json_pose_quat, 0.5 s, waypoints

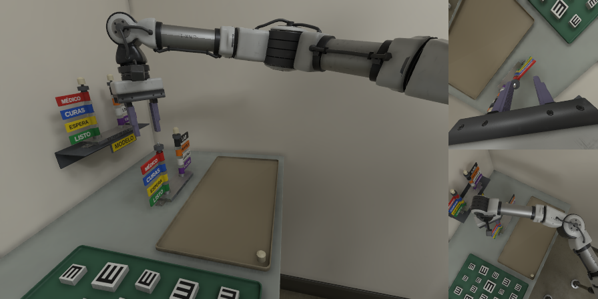R 801 290 227, -8 1 -100, 1 100 1, 42. Camera 256 467 381, 73 -57 -38, -63 -78 -5
{"arm": {"position": [0.801, 0.290, 0.227], "rotation": [0.039, -0.006, -0.999, -0.004], "gripper": 0.042}}

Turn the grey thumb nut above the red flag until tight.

{"arm": {"position": [0.821, 0.261, 0.177], "rotation": [-0.001, 0.303, -0.953, -0.001]}}
